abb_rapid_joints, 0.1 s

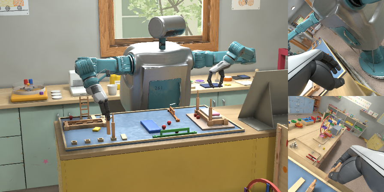R joints 119 57 -99 47 110 -61 -1, 668 -505 126, 2 26 -96, 99 -13 -1, 1, tips 15 34 124, 16 56 125, 6 44 65. L joints 103 77 -70 132 130 -79 -47, 338 223 121, 0 0 -100, 23 97 0, 22, tips 15 -28 124, 23 -65 125, 6 -65 125. Torso joints 176. Base. Camera 2159 -974 591, -89 38 -24, 39 92 -1
T_ROB_R: MoveAbsJ [119.1,57.5,-99.5,47.5,109.9,-61.3,-1.0], vmax, fine, tool0;
T_ROB_R: g_MoveTo 0.6;
T_ROB_R: Set_thumb [15.0,34.4,124.4];
T_ROB_R: Set_index [16.2,56.4,125.4];
T_ROB_R: Set_middle [6.4,43.7,65.2];
T_ROB_L: MoveAbsJ [103.2,77.2,-69.5,131.7,129.7,-78.6,-46.8], vmax, fine, tool0;
T_ROB_L: g_MoveTo 22.1;
T_ROB_L: Set_thumb [15.3,-28.3,124.4];
T_ROB_L: Set_index [23.5,-65.4,125.2];
T_ROB_L: Set_middle [6.5,-65.3,125.0];
Set_torso [176.2];
Set_base [0.0,0.0,0.0];

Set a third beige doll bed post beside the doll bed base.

T_ROB_R: MoveAbsJ [121.7,51.8,-104.5,48.6,109.9,-58.5,6.5], vmax, fine, tool0;
T_ROB_R: g_MoveTo 0.0;
T_ROB_R: Set_thumb [16.2,45.4,121.2];
T_ROB_R: Set_index [17.8,45.9,121.6];
T_ROB_R: Set_middle [6.4,43.7,63.7];
T_ROB_L: MoveAbsJ [103.4,77.2,-69.4,131.6,129.9,-78.7,-46.6], vmax, fine, tool0;
T_ROB_L: g_MoveTo 22.4;
T_ROB_L: Set_thumb [15.4,-28.1,124.4];
T_ROB_L: Set_index [23.5,-64.8,125.7];
T_ROB_L: Set_middle [6.5,-65.5,124.9];
Set_torso [175.0];
Set_base [-0.1,-0.1,0.0];
